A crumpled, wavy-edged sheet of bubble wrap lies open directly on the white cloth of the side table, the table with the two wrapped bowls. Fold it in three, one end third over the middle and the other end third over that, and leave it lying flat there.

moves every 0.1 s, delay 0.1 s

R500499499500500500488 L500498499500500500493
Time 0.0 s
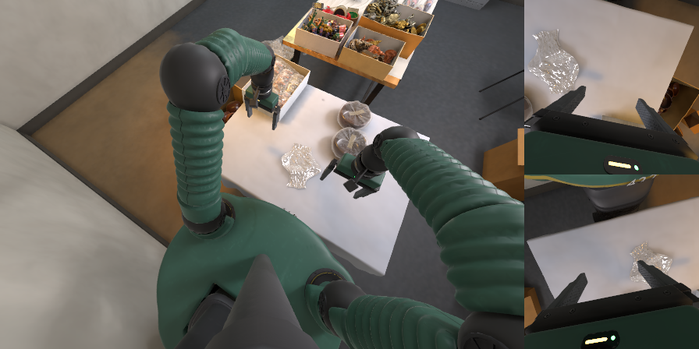C569 R563642295500600500415500553110e547537227 L498652369500600500415500553110e474546304

R501500502501495500500 L502500494500504500500
R502503508501488500483 L505502487500511500491
R502506513501483501500 L508503480500516500500
R502507516502481501488 L510505476500517500493
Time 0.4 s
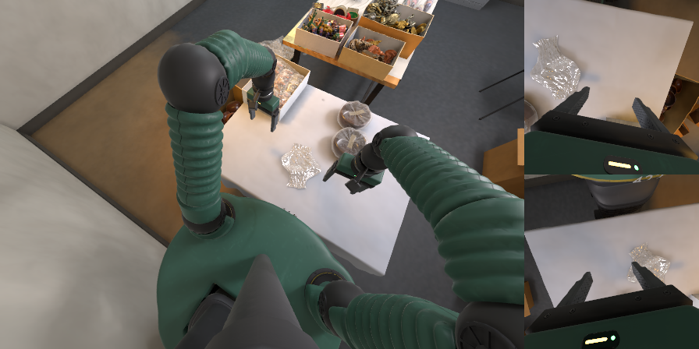C569 R564643297500600501410500543086e547537229 L499653366500600500421500561095e474546303

R503509519502481501500 L511506473500517500500
R503510520502482500489 L512507470500516500492
R502512522502482500500 L514508468500516500500
R502513524502481501488 L515510466500517500493
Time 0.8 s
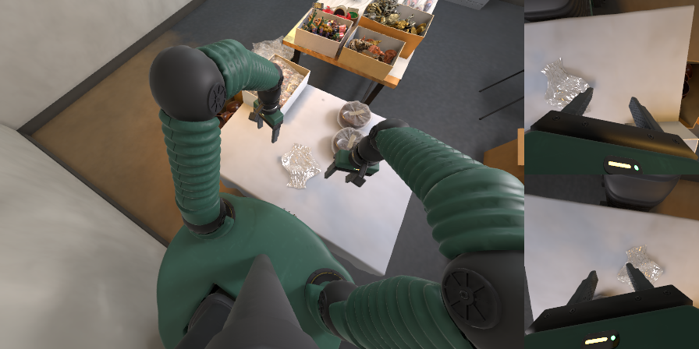C569 R565648307498600503401498513063e550540240 L505657353500600500441500581080e474543297

R502514525502481501500 L516510465500517500500
R501515525502482500488 L516511466500517500492
R499516525502482500500 L517512466500516500500
R498517524502482501489 L517513466499516500493
